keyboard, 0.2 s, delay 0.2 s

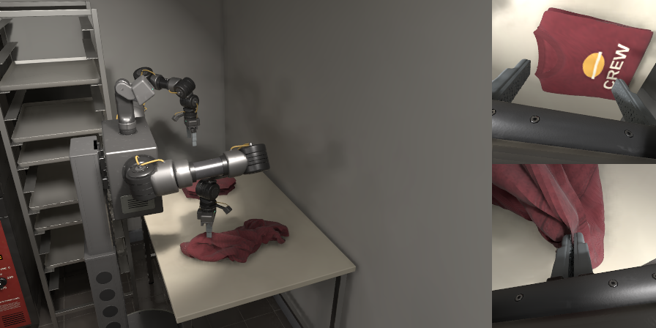R -146 972 1379, 0 100 -1, -8 -1 -100, 3. L -279 778 1944, 0 100 0, -35 0 94, 110. Base. Camera 1079, 0 43 90, 100 -1 0

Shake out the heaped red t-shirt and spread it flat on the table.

R> d11 s14 e6 x3
